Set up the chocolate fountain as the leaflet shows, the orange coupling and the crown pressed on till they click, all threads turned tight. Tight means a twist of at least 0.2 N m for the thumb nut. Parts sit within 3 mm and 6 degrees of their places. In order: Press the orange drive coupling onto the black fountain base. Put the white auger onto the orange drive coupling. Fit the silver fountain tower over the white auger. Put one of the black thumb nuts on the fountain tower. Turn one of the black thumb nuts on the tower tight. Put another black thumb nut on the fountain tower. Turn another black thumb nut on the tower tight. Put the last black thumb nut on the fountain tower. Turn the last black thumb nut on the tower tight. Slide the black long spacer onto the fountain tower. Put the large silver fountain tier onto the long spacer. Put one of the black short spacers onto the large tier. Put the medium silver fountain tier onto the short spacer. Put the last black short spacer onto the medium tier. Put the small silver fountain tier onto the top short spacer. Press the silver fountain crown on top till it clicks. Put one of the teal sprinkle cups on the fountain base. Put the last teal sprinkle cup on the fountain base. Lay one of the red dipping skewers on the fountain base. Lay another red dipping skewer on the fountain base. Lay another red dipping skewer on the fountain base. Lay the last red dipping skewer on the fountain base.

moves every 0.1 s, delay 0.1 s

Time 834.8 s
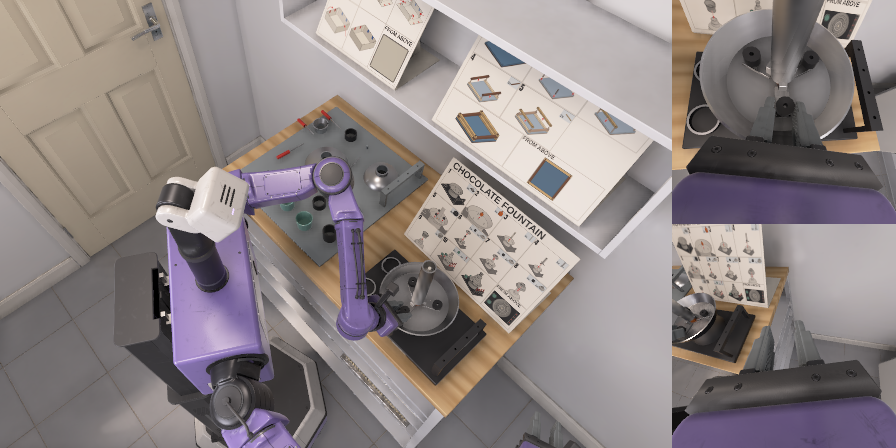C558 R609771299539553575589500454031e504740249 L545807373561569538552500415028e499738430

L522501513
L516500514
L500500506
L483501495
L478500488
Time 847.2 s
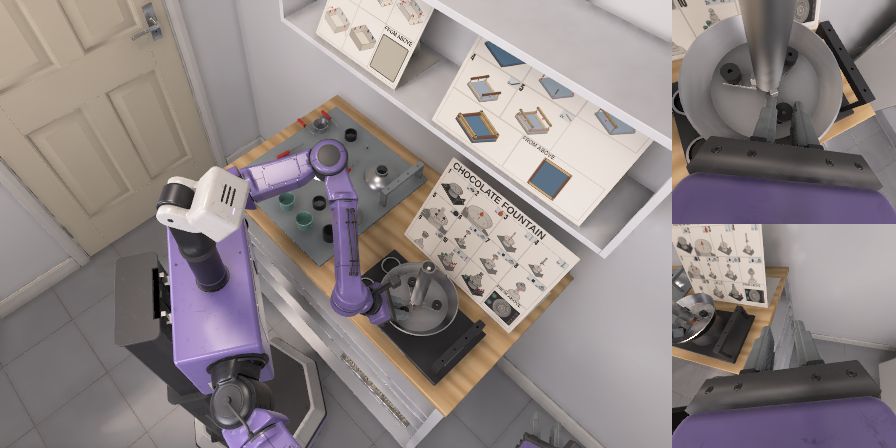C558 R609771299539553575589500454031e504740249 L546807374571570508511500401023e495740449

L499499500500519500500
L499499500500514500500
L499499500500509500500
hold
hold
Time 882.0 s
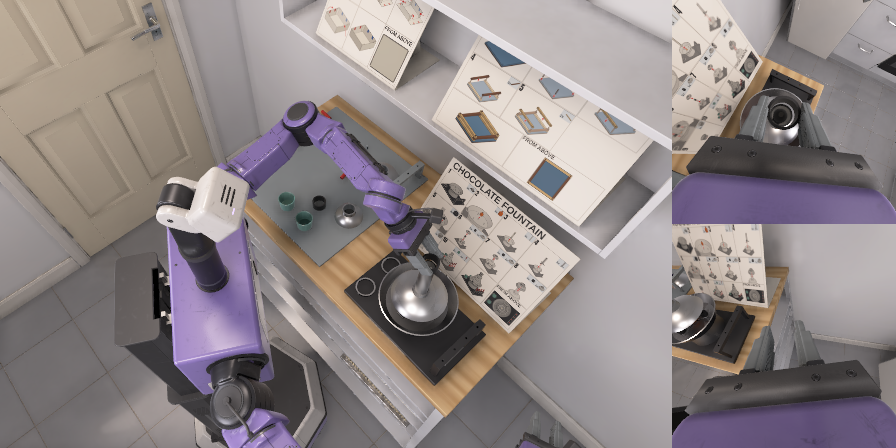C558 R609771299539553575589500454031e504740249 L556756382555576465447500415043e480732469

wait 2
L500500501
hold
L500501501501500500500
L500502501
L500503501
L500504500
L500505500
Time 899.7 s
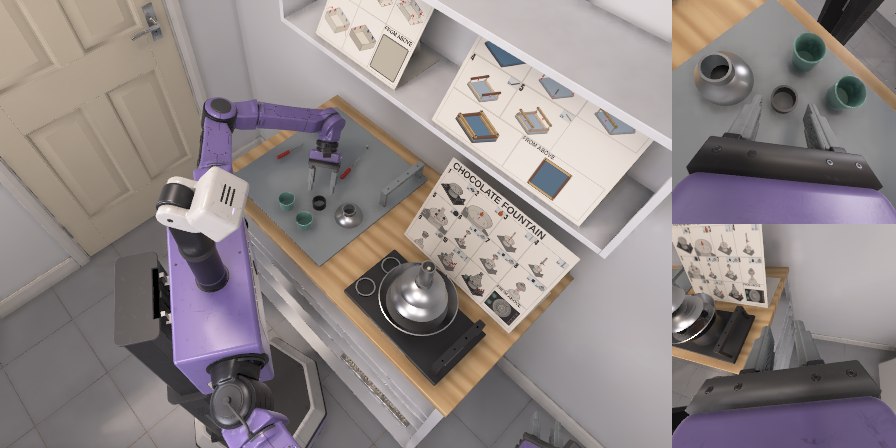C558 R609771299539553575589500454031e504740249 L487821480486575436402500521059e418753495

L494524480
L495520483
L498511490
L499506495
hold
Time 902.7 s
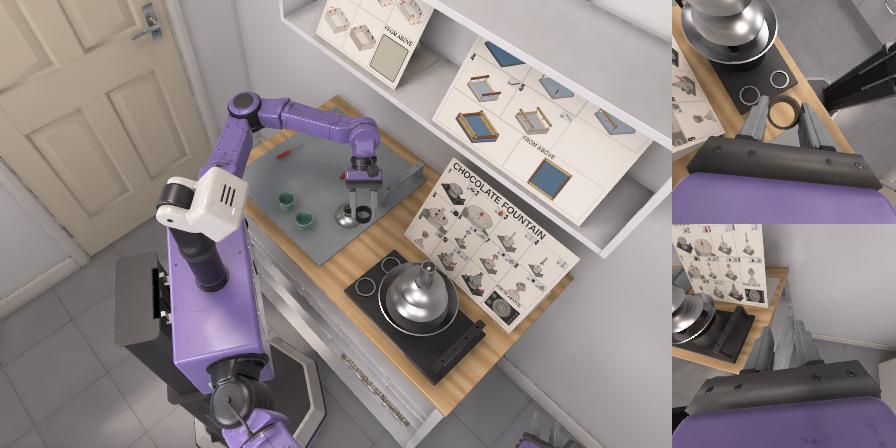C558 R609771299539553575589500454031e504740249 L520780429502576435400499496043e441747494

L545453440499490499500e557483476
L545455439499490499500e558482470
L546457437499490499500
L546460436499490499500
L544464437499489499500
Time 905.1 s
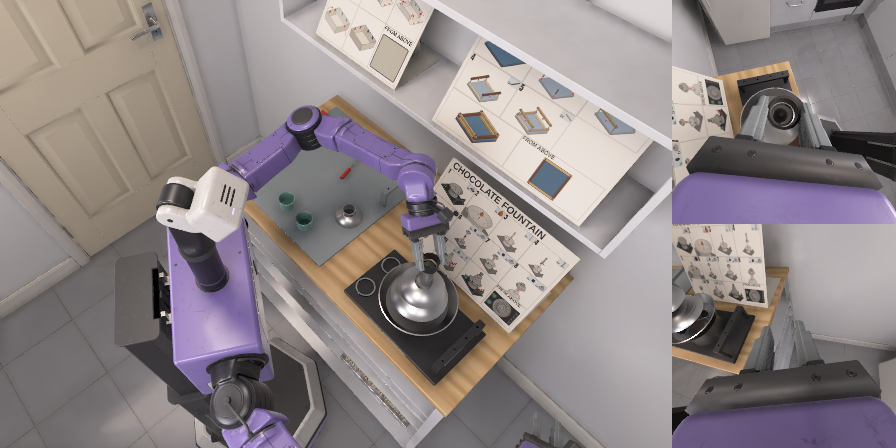C558 R609771299539553575589500454031e504740249 L555757381520576438405500470043e482735468

L500505500
L500505500
hold
hold
hold
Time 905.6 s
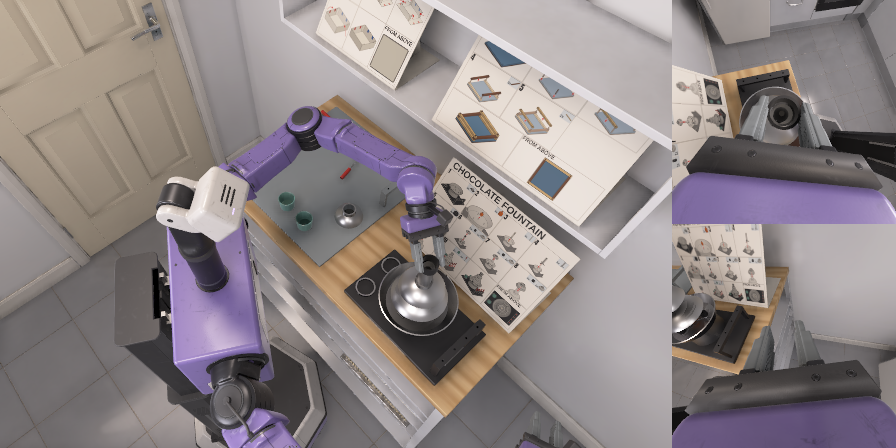C558 R609771299539553575589500454031e504740249 L555759381520576438405500470043e482735468

hold
L500513500
L500526500
L500537500
L500536500
L499530500
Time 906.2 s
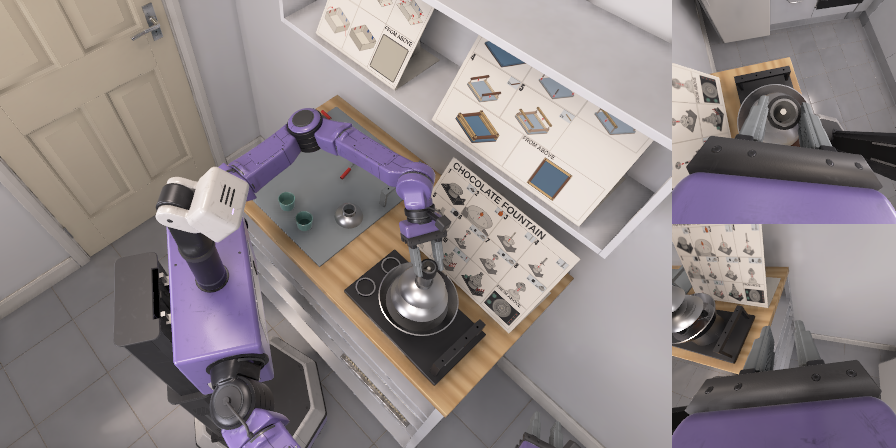C558 R609771299539553575589500454031e504740249 L555765381519576438405500470043e482738469

L499522501
L499512500
hold
L500501500
L500500500501500500500
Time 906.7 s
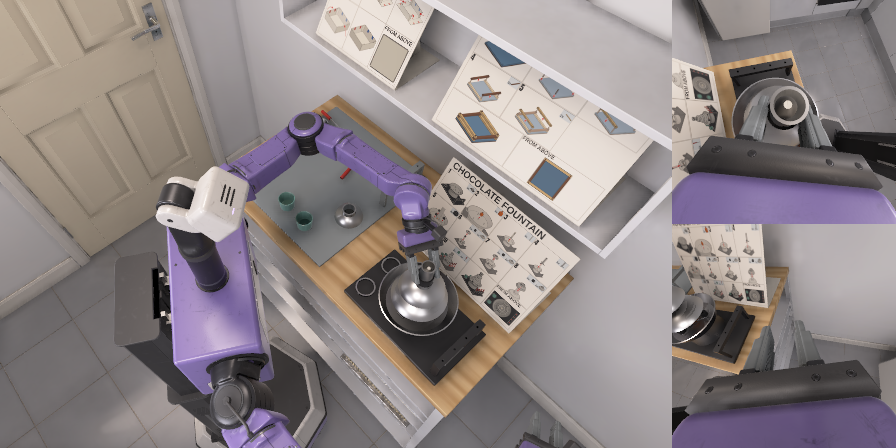C558 R609771299539553575589500454031e504740249 L555774381520576438405500470043e482742470

hold
hold
L500500500500500500512
hold
hold
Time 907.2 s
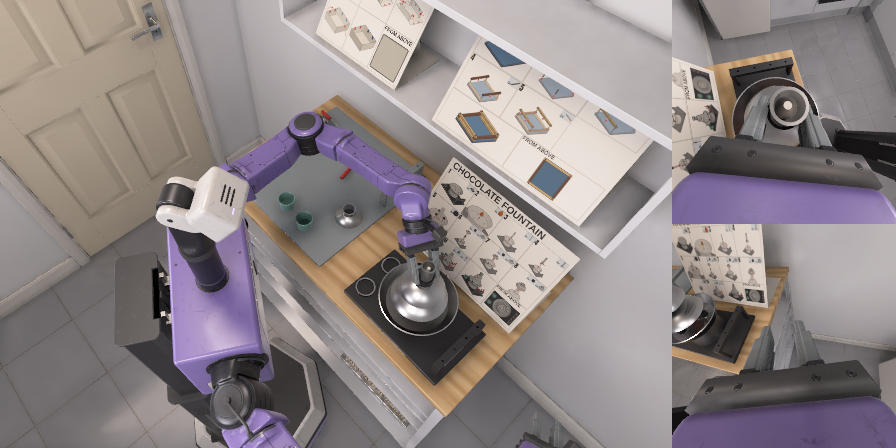C558 R609771299539553575589500454031e504740249 L555774381520576438405500470055e482742470

hold
L498494505
L496486512
L492481522500499500500
L487483531500498500500
L481493542499496500504
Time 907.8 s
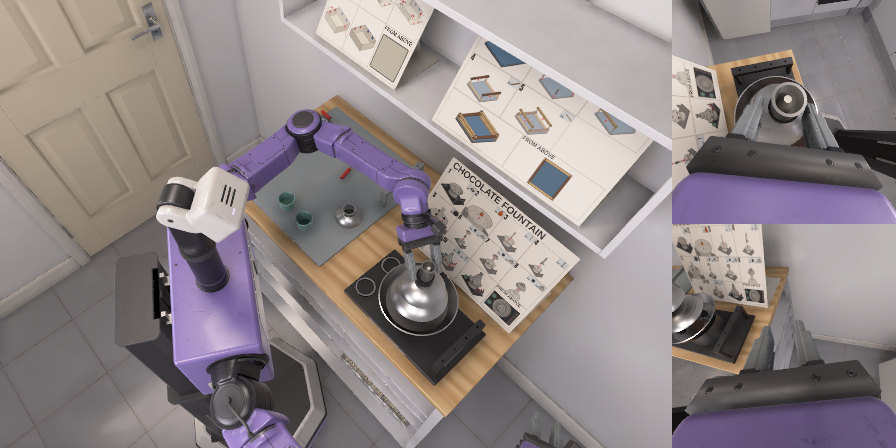C558 R609771299539553575589500454031e504740249 L554771384520576438405500470055e480741472

L474507552499494499500
L468519560499492500500
L464528564499491500500
L463532566498491500500
L463535566498491500500
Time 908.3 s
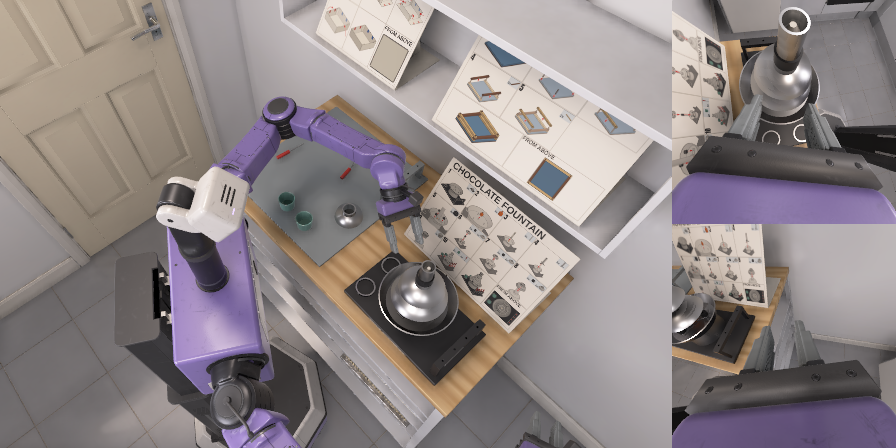C558 R609771299539553575589500454031e504740249 L543773405526575439408501461059e461744487

L463535566498492500500
L462536566498492500500
L462536566498493499500
L462537566498493499500
L462537565498493499500
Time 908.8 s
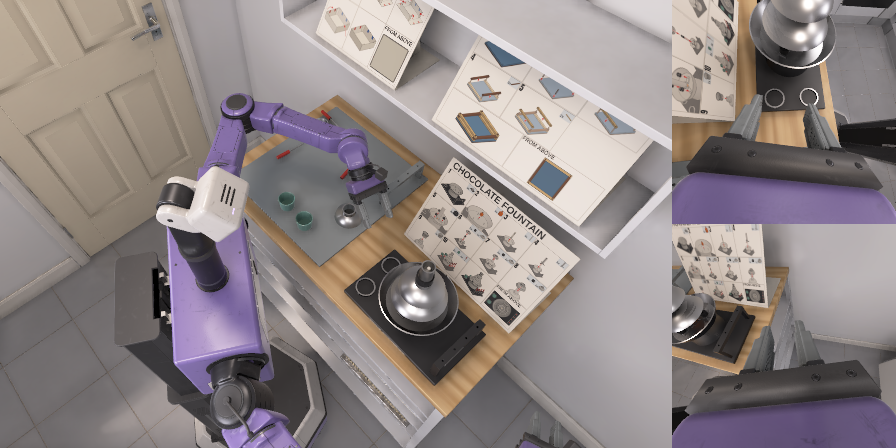C558 R609771299539553575589500454031e504740249 L528788433535572441413501450059e430750495

L462537565498493500500
L463537564498494500500
L464537561499494500500e459498490
L470536552499495499500e471497492
L478533537
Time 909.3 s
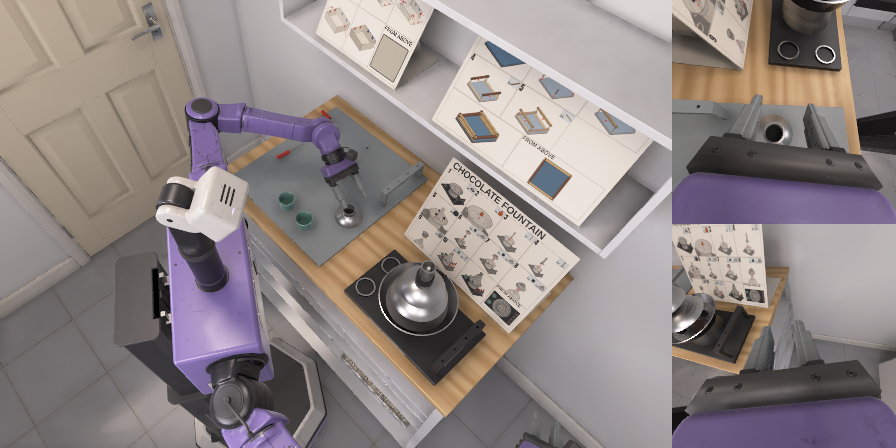C558 R609771299539553575589500454031e504740249 L512803459542570442419500442059e406751492

L488527521500498500500
L496522507
L501515500
hold
hold
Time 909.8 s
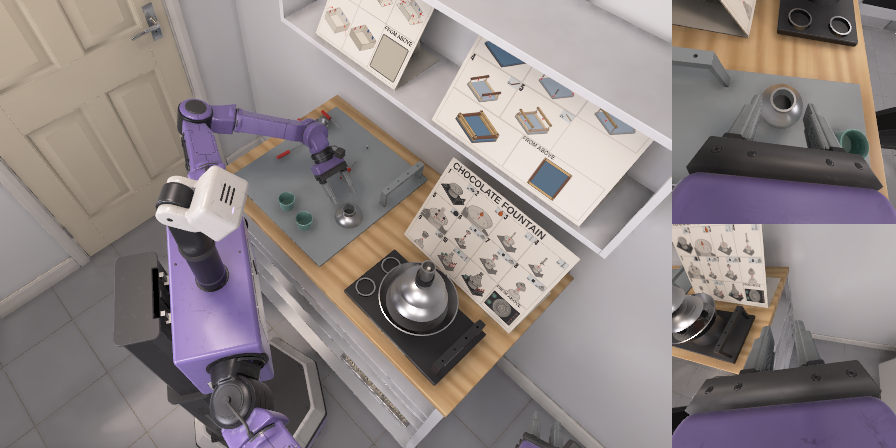C558 R609771299539553575589500454031e504740249 L506814469544569443421500439059e403751491

hold
hold
L506510492
L512518484
L514522481
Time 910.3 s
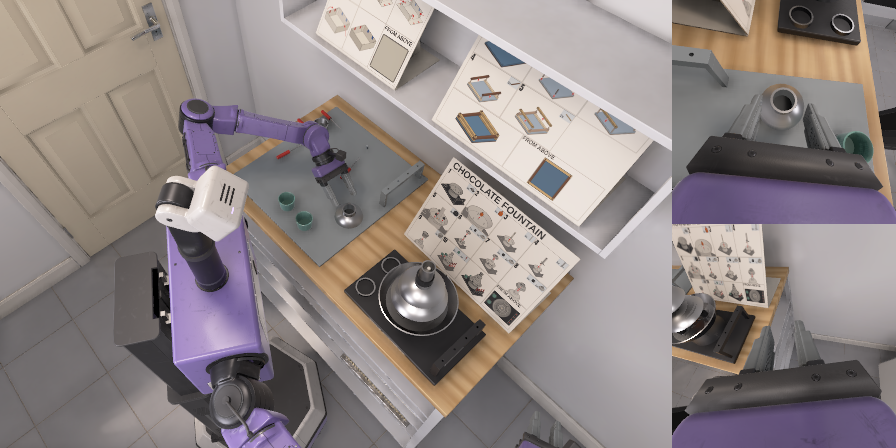C558 R609771299539553575589500454031e504740249 L508817467544570443421500439059e405751492

L512518485
L506511491
hold
hold
L500500500500499500460
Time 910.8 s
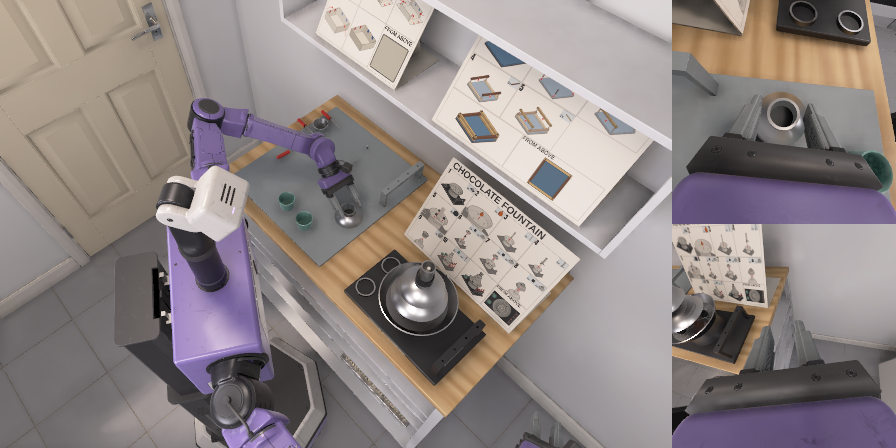C558 R609771299539553575589500454031e504740249 L511822463544570443421500439059e409752493

L500500500500500500460
L500500500500500500460
L500500500500500500490
L500500500500500500490
L500500500500500500490
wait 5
L501488499
L502474496
L508457485500501500500
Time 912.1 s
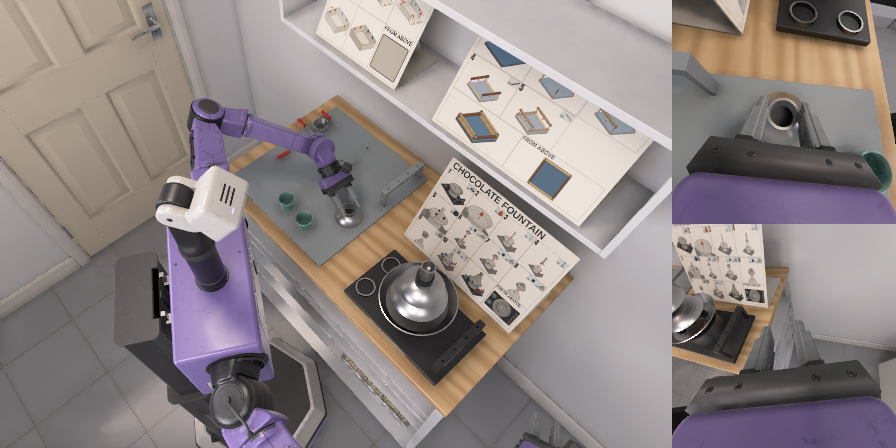C558 R609771299539553575589500454031e504740249 L511820462544570443421500439043e408752493

L514447472500502500500
L520440460500503500500
L524436454500503500500
L527435449500503500500
L528435448499503499500
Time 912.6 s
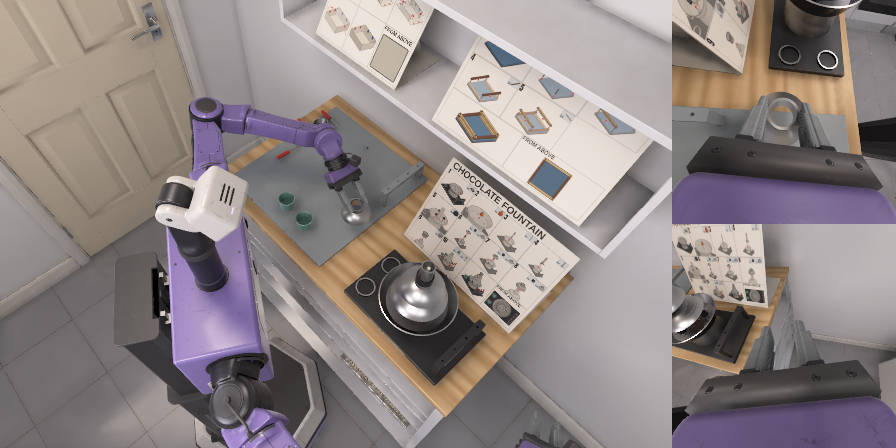C558 R609771299539553575589500454031e504740249 L518797449542570442419500441043e414751494

L529437446499504499500e548493505
L529438446499504499500e555491502
L531439444500504500500e561490498
L532440443500503500500e565484492
L534443442499503499500
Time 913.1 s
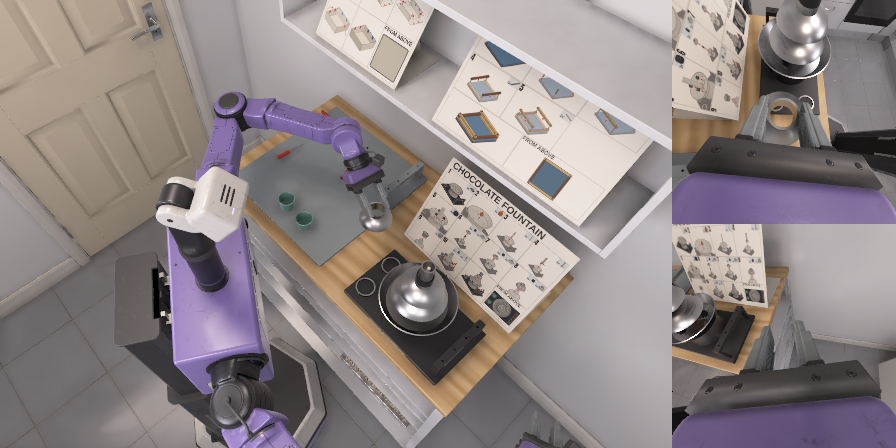C558 R609771299539553575589500454031e504740249 L530774429539570440416500445043e432748495

L535445441499504499500
L536449439499504499500
L536453437500504499500
L535460435500504499500
L531469435500503499500
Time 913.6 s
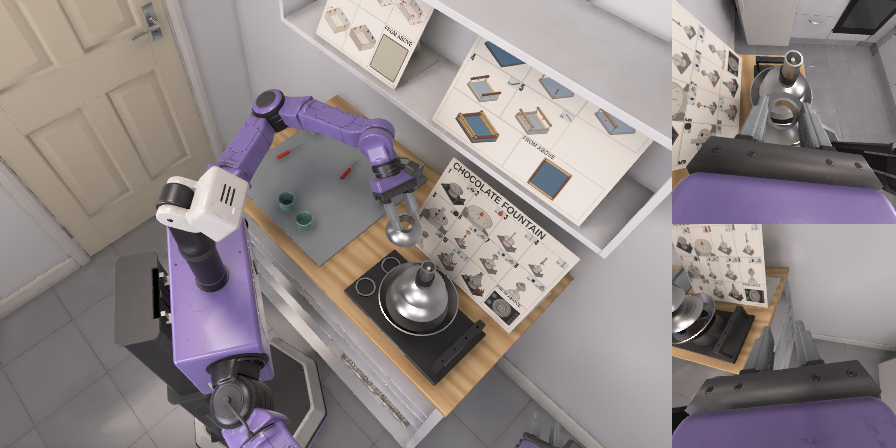C558 R609771299539553575589500454031e504740249 L546749402535570438413500451043e466735482

L525483443499502499500
L518496456499501499500
L511509474499501499500
L505517489
L502521498
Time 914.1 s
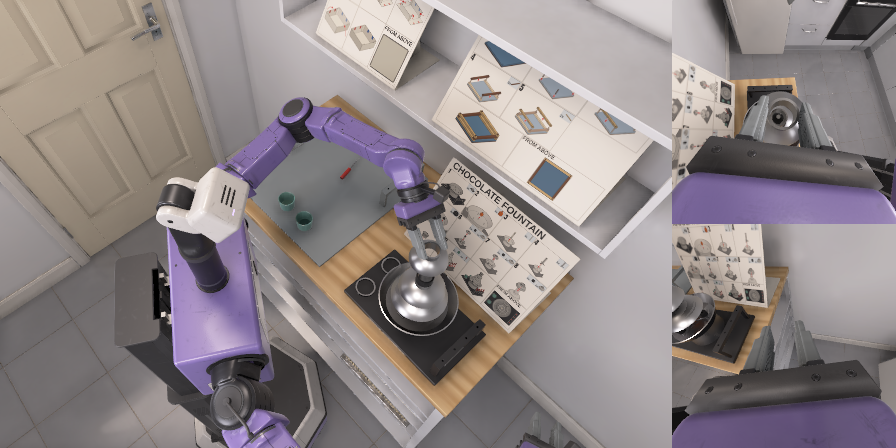C558 R609771299539553575589500454031e504740249 L555745381533570436411500454043e478732471

L500521501
L500518501
L500516500
L500510500
hold
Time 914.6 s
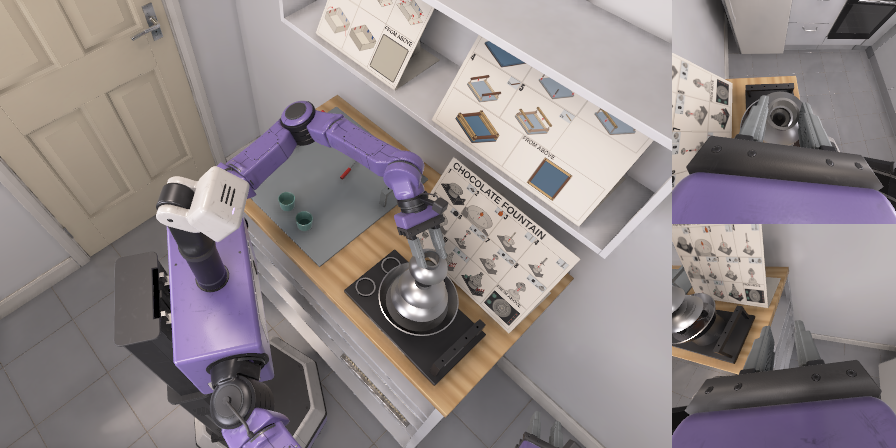C558 R609771299539553575589500454031e504740249 L555753381533569436411500454043e478735473

hold
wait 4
L500500500501500500500
hold
L500501500
L500501500
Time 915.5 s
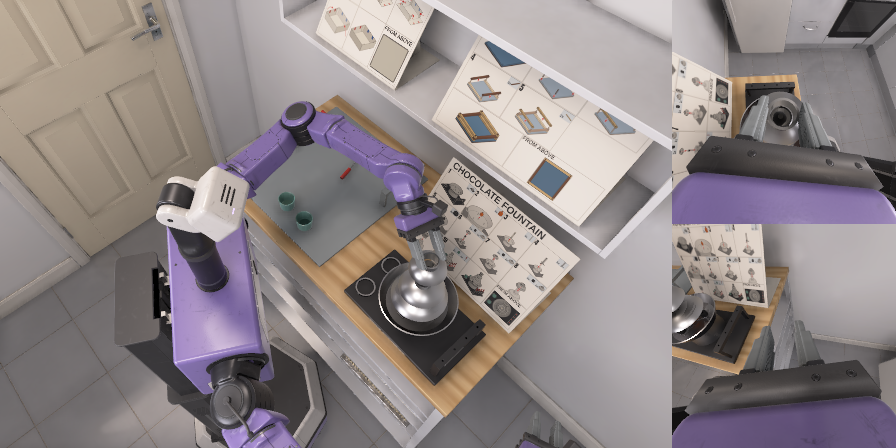C558 R609771299539553575589500454031e504740249 L556754381533570437411500454043e478735472

L500503500
L500504500
L500505500
L500504500
L500503500
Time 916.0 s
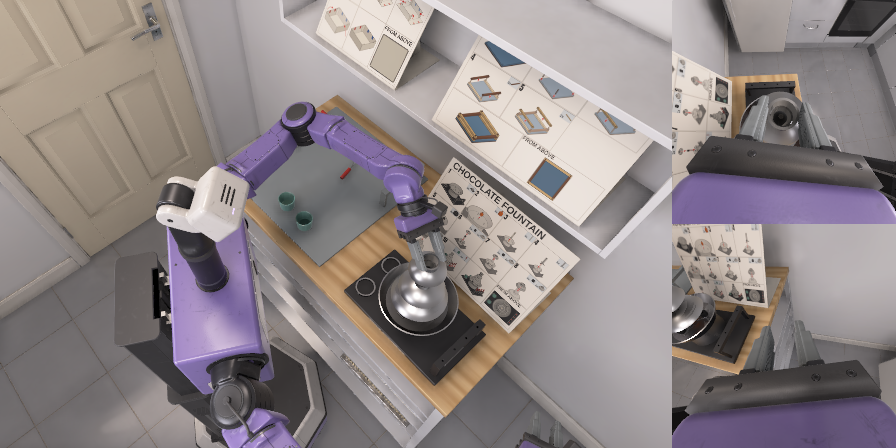C558 R609771299539553575589500454031e504740249 L556755381533570437411500454043e478736472

hold
hold
hold
L499512500
L499524500
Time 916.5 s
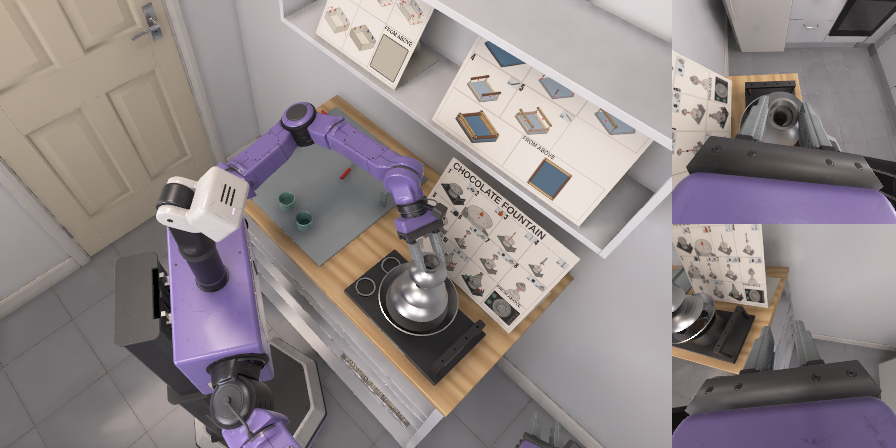C558 R609771299539553575589500454031e504740249 L556756381533570437411500454043e478736473

L499529500
L500524500
L500514500
hold
hold
